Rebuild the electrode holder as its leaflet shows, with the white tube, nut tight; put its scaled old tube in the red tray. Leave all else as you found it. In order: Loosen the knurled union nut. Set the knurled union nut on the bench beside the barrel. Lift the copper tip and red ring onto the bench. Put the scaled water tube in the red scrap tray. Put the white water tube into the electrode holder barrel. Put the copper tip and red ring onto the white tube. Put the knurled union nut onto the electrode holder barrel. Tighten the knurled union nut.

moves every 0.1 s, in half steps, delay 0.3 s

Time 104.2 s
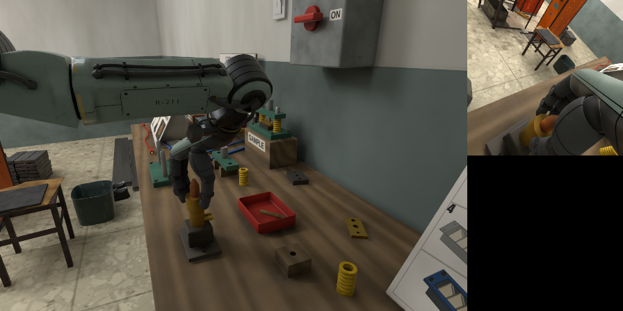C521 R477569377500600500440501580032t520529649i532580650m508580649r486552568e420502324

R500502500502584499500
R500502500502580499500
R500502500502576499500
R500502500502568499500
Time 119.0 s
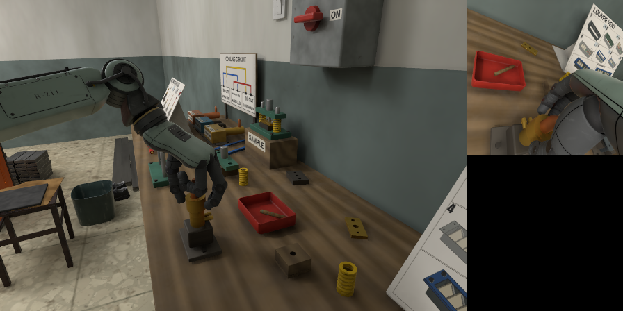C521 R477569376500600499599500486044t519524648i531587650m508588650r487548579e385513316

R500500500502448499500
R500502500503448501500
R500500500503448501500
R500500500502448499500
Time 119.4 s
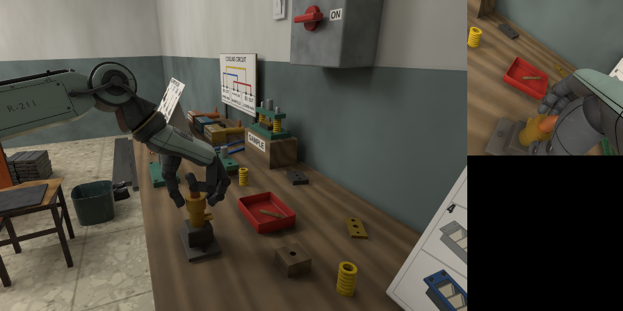C521 R477570376500600499595500530044t519524648i531587650m508588650r487548580e381514311

R500500500502448499500
R502500499501448502500
R502500499501448502500
R500500500500444500500
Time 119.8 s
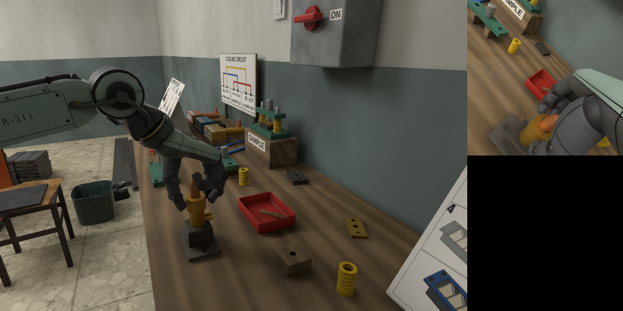C521 R477570377501600500576499565044t519524648i531587650m508588650r487548580e382514310

R500500500500440500500
R500500500499436503500
R502500499499432503500
R502500499501428502500
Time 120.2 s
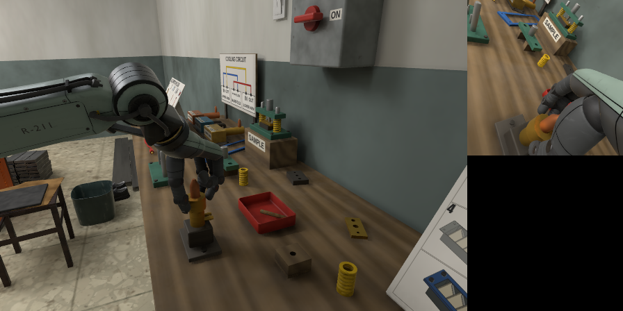C521 R477570377501600500542499591044t519524648i531587650m508588650r487548580e389513313

R502500499500422500500
R500500500498416501500
R500500500498412504500
R500500500498410504500
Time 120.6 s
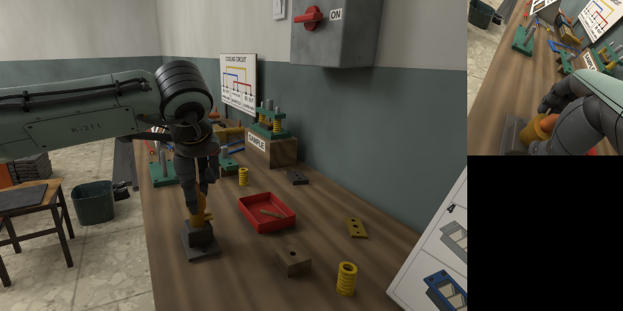C521 R477570376501600501487499599044t519524648i531587650m508588650r487548580e405509317

R500500500498410501500
R500498500498410501500
R498498501498412501500
R498498501497412502500
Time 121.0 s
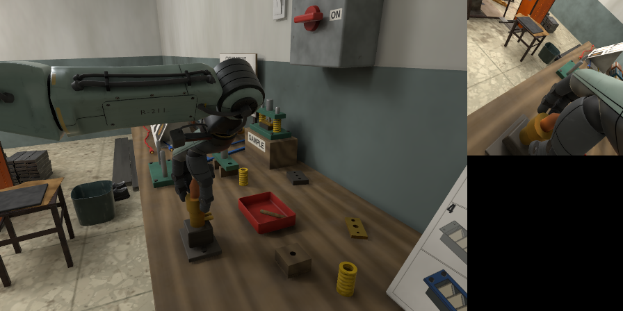C521 R477570376501600501428500569044t519524648i531587650m508588650r487548580e424500326

R500498500496412500500
R500498500497410499500
R497498499497408499500
R497498499497420499500
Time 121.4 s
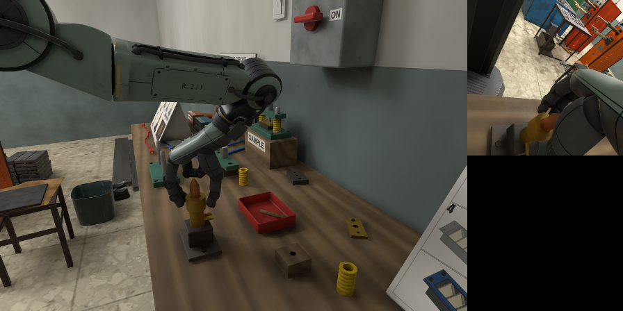C521 R477570377500600501400500509044t519524648i531587650m508588650r487548580e436487339

R498498501496454500500
R500498500
hold
hold
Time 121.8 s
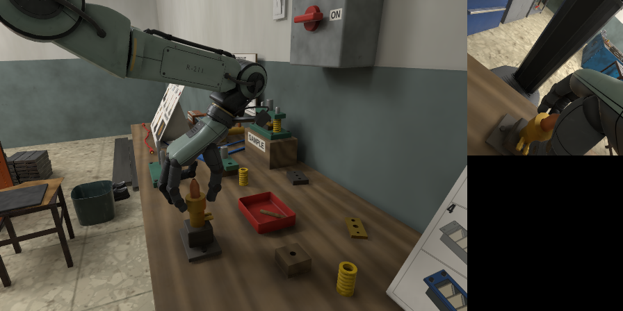C521 R477570377499600501410500456044t519524648i531587650m508588650r487548580e437481349

R499500498
Ri500499500
Rt501504500i500496500m500496500
R500500500501502497500i500495500
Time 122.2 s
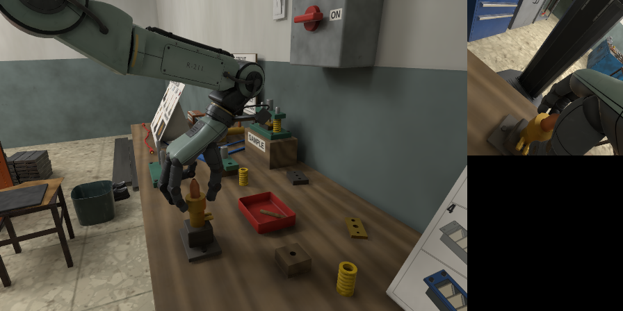C521 R477570376499600500411499455044t519524648i531587650m508588650r487548580e438480350

R499500498t500504500i500495500m500496500
Rt500503500i500495500m500496500
R498498501500510500500t500499500i499500500m500496500
R498498501500522500500m500499500
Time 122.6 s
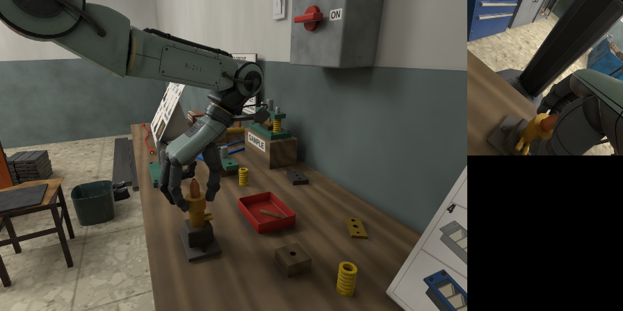C521 R477570376501600500410500456037t519527648i531583650m508584650r487548580e436482349

R500500500500546500500t501509499i499495499m500498499r500500499
R502500499500572500500t502521495i499488497m500493497r500500496
R501500497500586500500t503531491i499483495m500487495
R499500498503590501500r500500496
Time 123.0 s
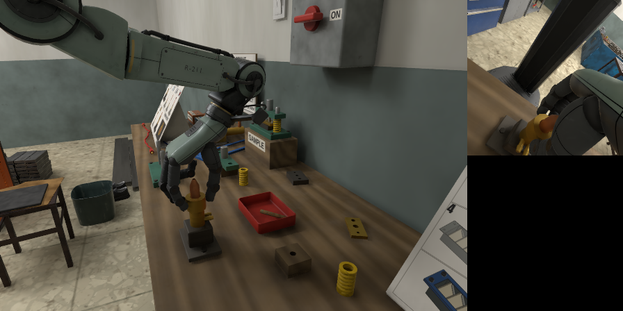C521 R477569377501600499403501474036t519527648i530583650m508582650r487548580e437483346

R499500498503590501500t505529491i498483495m499486495r500500497
R499500498500590500500r500500497
R499500498500590500500r500500497
R498500497502590499500t506529491r500501497
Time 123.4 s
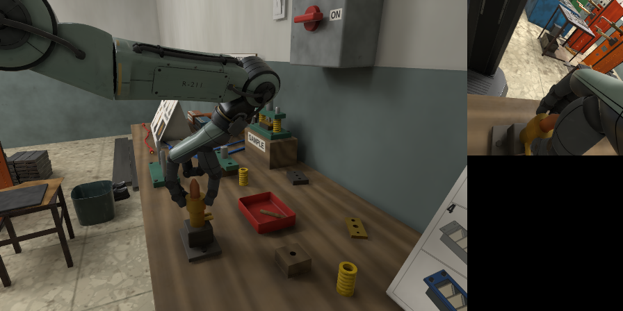C521 R477570377500600499408501539032t517530648i532581650m508581649r487549575e432493333

R498500497502590499500
R496500498502590499500r500501497
R497500499502588499500
R497500499502584499500
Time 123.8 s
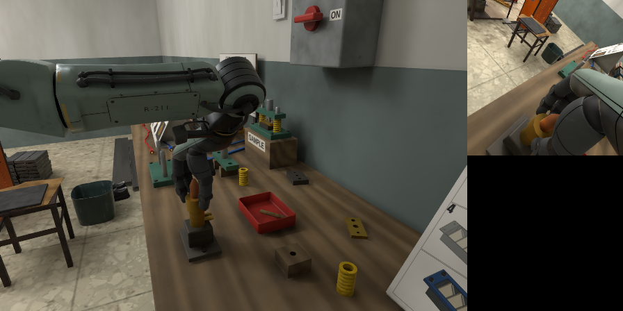C521 R477570377500600498454501589032t518530648i532581650m507581649r487549571e416504322

R497500499502578499500t506529491r500501498
R497500499499572498500
R497500499499568498500
R497500499501564497500
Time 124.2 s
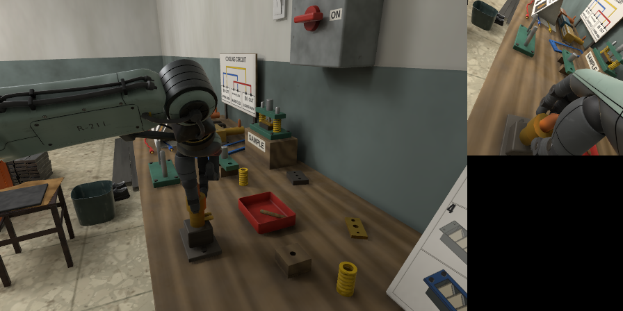C521 R477570376499600500516501599032t518530648i532581650m507581649r487550569e398511315

R496498500501560497500
R496500500500558500500
R497500499500556500500
R497498499499552498500
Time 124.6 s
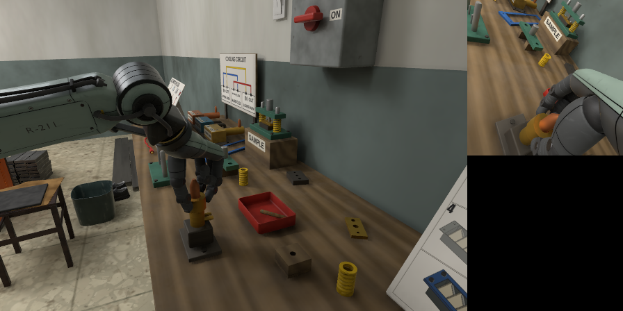C521 R477570376499600500561501579032t518530648i532581650m507581649r487551568e386514312

R497498502499552498500
R497500502499552498500
R498500501499552498500
R498500501500554500500t507529491i497482495r500501500
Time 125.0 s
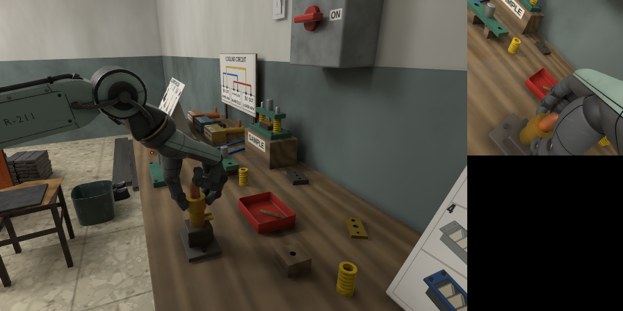C521 R477570376499600500587501548032t518530648i532581650m507581649r487551568e381514310

R498500501500556500500
R498500501498558501500
R499500503498562501500
R499500503497566499500
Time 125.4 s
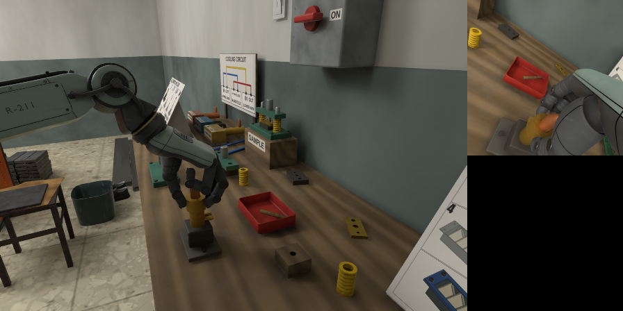C521 R477570376499600501600501509032t519530648i531582650m507580649r487551567e382514312

R499500503497572499500
R499500503498576501500t504529491m500488496
R499500503498580501500
R501500502498584501500
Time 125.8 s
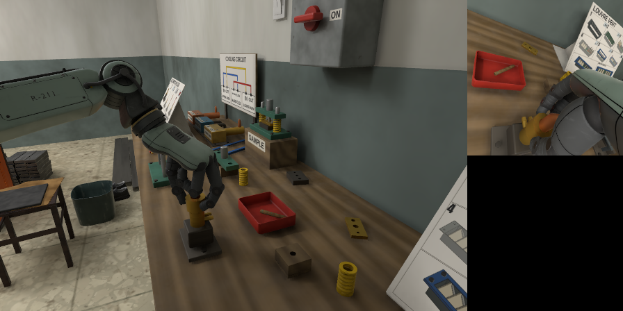C521 R477570376500600501592500460032t520530648i531582650m507580649r487552567e388512321

R501500502498586501500
R501500502499586503500
R501500502499586503500
R503500501499584503500
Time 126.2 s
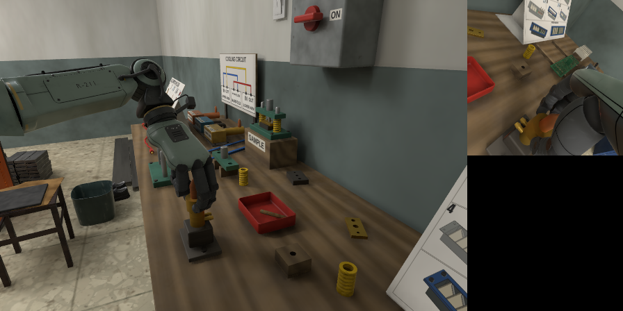C521 R477570376501600501550500413032t520530648i531582650m508580649r487552567e400507335

R503500501499578503500
R502500499498548501500
hold
R502500499501502502500
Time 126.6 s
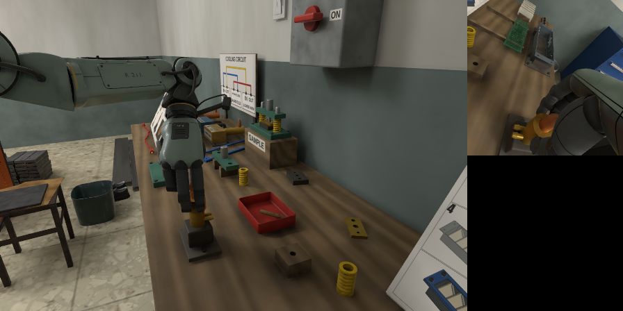C521 R477570376501600501490501401032t519529648i531581650m508580649r487552567e415497347

hold
Rt504526492i497483495m500489496
Rt503517496i498489497m500493498
Rt501506499i499496499m500498499
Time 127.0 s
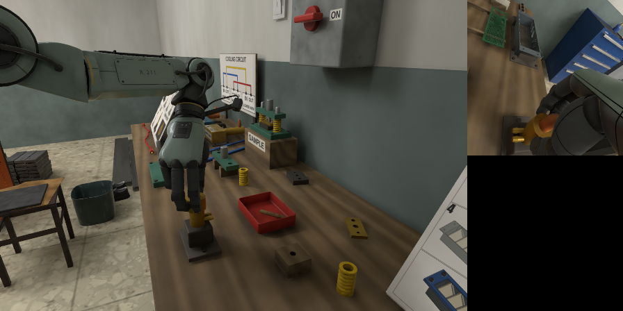C521 R477570376500600500483501401032t519529648i531581650m508580649r487552567e417495348

Rt501500500i501500500m500501500
R502500499500498500500t501500500i501501500
R502500499500496500500t501500500m500501500
R500500500500490500500t501500500i500501500m500501500
R500500500500478500500t500498500i500503500m500503500
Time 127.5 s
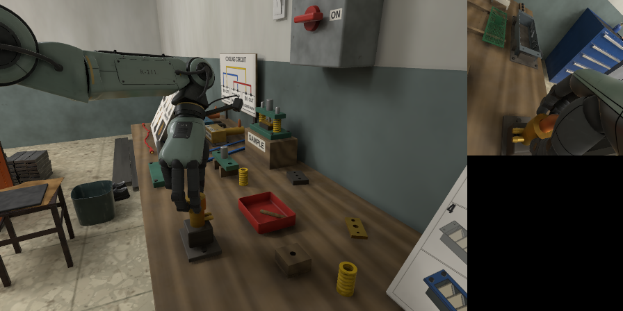C521 R477570376500600500483500401036t519527649i532583650m508582649r487552567e417495348

R500500500500452500500t500496500i499505500m500505500r500499503
R500502500500428500500r500499506
R497500499501416497500t500499500i499502500r500499506
R497500499501414497500r500499507
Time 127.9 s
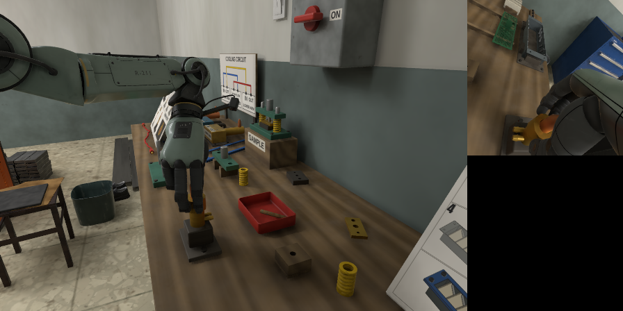C521 R477570376500600501504501400041t519525649i532586650m508585649r487551568e413499346

R497500499499414498500r500499506
R500500500499414498500r500498505
R500502500502416499500
R499500498502420499500
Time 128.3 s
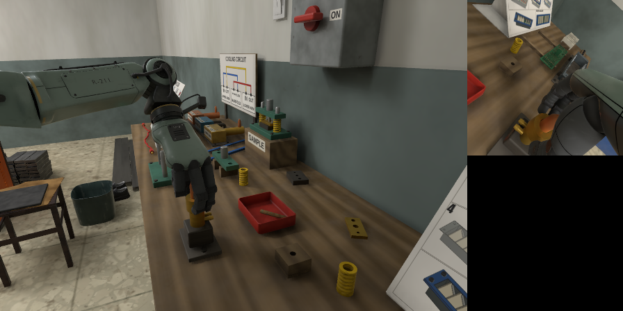C521 R477570376499600500563501422044t519524649i531588650m508587650r487550577e398508333

R499500498502426499500
R500500500502430499500
R500500500503434498500
R500500500503438498500
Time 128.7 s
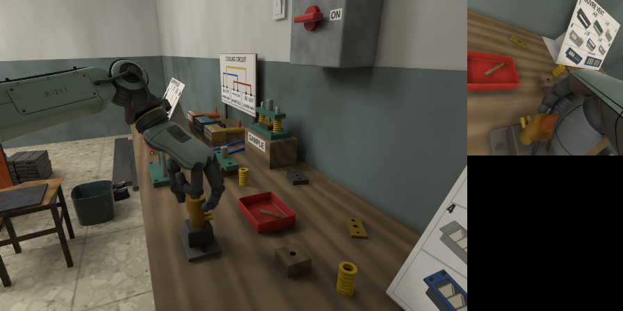C521 R477570376499600500596501473044t519524649i531588650m508587650r487548579e387513319

R500500500502442499500
R500500500502444499500
R500500500502446499500
R500500500502448499500
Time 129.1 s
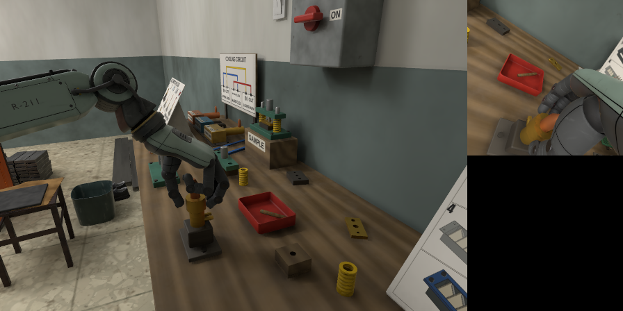C521 R477570376499600500598501520044t519524649i531588650m508587650r487548579e382514312

R500500500502450499500
R500500500501450502500
R502500499501448502500
R502500499500446500500
